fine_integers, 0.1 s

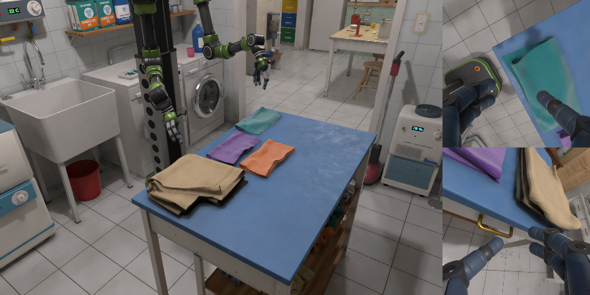R 438 -459 923, 71 -46 -54, 12 -68 73, 32, tips 0 -25 146, 12 24 147, -12 24 147. L 554 116 1030, 1 0 -100, 85 -53 0, 53, tips 0 35 145, 12 -35 147, -12 -35 147. Base. Camera 1364 -1400 1638, -51 70 -51, 82 57 -3
43815,-45929,92290,22153,5248,8615,3175,0,-2510,14557,1152,2373,14673,-1151,2377,14657,55364,11624,103004,-27434,-15301,-100,5296,0,3547,14540,1151,-3457,14670,-1152,-3460,14671,0,0,0

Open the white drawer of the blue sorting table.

43297,-48192,92173,20774,7558,9023,3186,0,-2509,14557,1151,2394,14674,-1152,2395,14656,56175,11583,103736,-27431,-15297,-82,5453,0,3647,14540,1151,-3540,14673,-1151,-3543,14674,-4,2,0
